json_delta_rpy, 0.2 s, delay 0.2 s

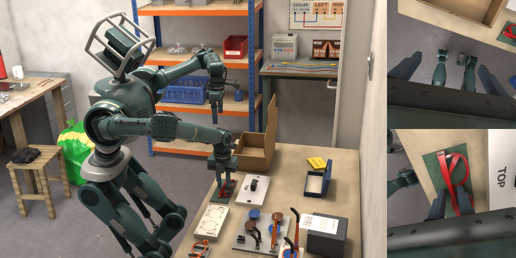R 463 -134 22, 0 1 -100, 99 -10 0, 23. L 400 116 207, 0 0 -100, 0 -100 0, 110. Base. Camera 747 -1574 940, -24 88 -42, 97 24 -6

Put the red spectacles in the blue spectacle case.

{"right": {"grip": 0.15}}
